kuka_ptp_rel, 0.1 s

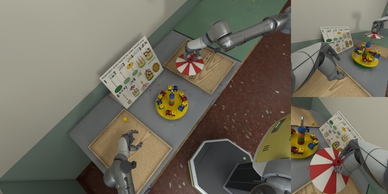R joints 48 69 -54 123 55 -56 37, 620 -233 241, 3 2 -100, 85 53 4, 14, tips 15 29 134, 17 71 135, 7 48 68, -11 47 60. L joints 20 72 -30 105 119 -39 -10, 567 312 174, -15 -64 -75, -89 42 -18, 29, tips 14 -20 134, 16 -82 136, 7 -48 80, -10 -43 71. Torso joints 822. Base. Camera 340 355 1013, 38 -27 -89, -75 -65 -13

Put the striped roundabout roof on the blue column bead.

R: PTP_REL {A1 1.66, A2 -1.44, A3 0.07, A4 1.84, A5 -0.50, A6 -2.97, A7 2.69}
R: GRIP(0.3)
L: GRIP(28.7)
